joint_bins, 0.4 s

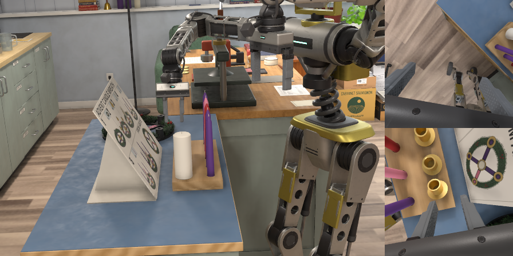R joints 101 61 -113 108 -84 59 -17, 450 -235 976, 15 26 -95, 87 -49 0, 40. L joints -35 137 42 86 127 -90 26, 457 306 1204, 0 0 -100, 0 -100 0, 110. Torso joints 469. Base. Camera 1261 1358 1507, -46 -83 -30, -87 49 -4

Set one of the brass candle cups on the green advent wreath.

137 81 122 117 131 156 152 93 128 128 128 128 128 128 128 255 128 128 128 128
